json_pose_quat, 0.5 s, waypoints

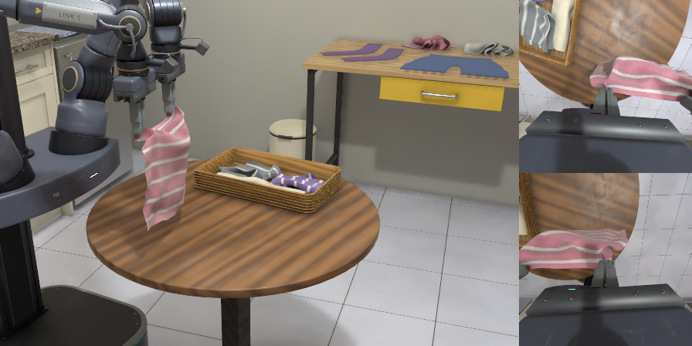R 453 -86 283, 0 0 -100, 20 -98 0, 2. L 425 74 283, 0 -1 -100, 20 -98 1, 2. Camera 1275 -1134 731, -42 82 -39, 89 45 0
{"right": {"position": [0.453, -0.086, 0.283], "rotation": [0.000, 0.995, 0.103, 0.002], "gripper": 0.002}, "left": {"position": [0.425, 0.074, 0.283], "rotation": [0.003, 0.995, 0.102, 0.001], "gripper": 0.002}}

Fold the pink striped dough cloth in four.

{"right": {"position": [0.428, -0.080, 0.302], "rotation": [0.000, 1.000, 0.022, 0.001], "gripper": 0.000}, "left": {"position": [0.423, 0.084, 0.302], "rotation": [0.000, 1.000, 0.021, 0.000], "gripper": 0.000}}
